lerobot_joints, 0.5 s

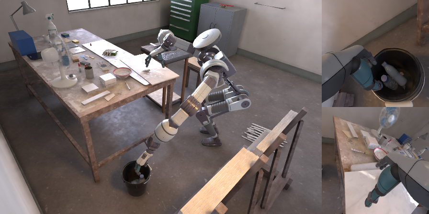R joints 149 19 -73 116 -106 107 -88, 653 113 917, 0 0 -100, 100 0 0, 119, tips 21 -14 152, 30 130 154, 6 130 155. L joints -44 116 30 80 34 -34 125, 708 720 286, 2 0 -100, -58 -81 -1, 69, tips 21 -13 154, 30 -103 155, 6 -102 154. Torso joints 110. Camera 555 1843 1731, 2 -81 -59, -100 -4 4
{"right_j1.pos": 149.2, "right_j2.pos": 18.8, "right_j3.pos": -72.8, "right_j4.pos": 116.5, "right_j5.pos": -106.0, "right_j6.pos": 107.5, "right_j7.pos": -88.1, "right_grip.pos": 100, "right_thumb_x.pos": 21.3, "right_thumb_y.pos": -13.6, "right_thumb_z.pos": 151.9, "right_index_x.pos": 30.0, "right_index_y.pos": 129.6, "right_index_z.pos": 153.6, "right_middle_x.pos": 5.7, "right_middle_y.pos": 130.2, "right_middle_z.pos": 154.5, "left_j1.pos": -44.2, "left_j2.pos": 116.2, "left_j3.pos": 29.9, "left_j4.pos": 80.2, "left_j5.pos": 33.8, "left_j6.pos": -33.8, "left_j7.pos": 125.1, "left_grip.pos": 58, "left_thumb_x.pos": 21.4, "left_thumb_y.pos": -13.4, "left_thumb_z.pos": 153.7, "left_index_x.pos": 30.2, "left_index_y.pos": -102.7, "left_index_z.pos": 154.8, "left_middle_x.pos": 5.8, "left_middle_y.pos": -102.2, "left_middle_z.pos": 154.3, "t1.pos": 110.3}

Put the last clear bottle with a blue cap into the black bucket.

{"right_j1.pos": 149.2, "right_j2.pos": 18.8, "right_j3.pos": -72.8, "right_j4.pos": 116.5, "right_j5.pos": -106.1, "right_j6.pos": 107.5, "right_j7.pos": -88.1, "right_grip.pos": 100, "right_thumb_x.pos": 21.2, "right_thumb_y.pos": -13.5, "right_thumb_z.pos": 151.9, "right_index_x.pos": 30.0, "right_index_y.pos": 129.5, "right_index_z.pos": 153.6, "right_middle_x.pos": 5.7, "right_middle_y.pos": 130.2, "right_middle_z.pos": 154.5, "left_j1.pos": -22.9, "left_j2.pos": 106.9, "left_j3.pos": 23.9, "left_j4.pos": 91.0, "left_j5.pos": 42.8, "left_j6.pos": -41.9, "left_j7.pos": 106.8, "left_grip.pos": 60, "left_thumb_x.pos": 21.3, "left_thumb_y.pos": -11.5, "left_thumb_z.pos": 153.6, "left_index_x.pos": 30.2, "left_index_y.pos": -104.1, "left_index_z.pos": 154.7, "left_middle_x.pos": 5.8, "left_middle_y.pos": -103.5, "left_middle_z.pos": 154.3, "t1.pos": 110.2}
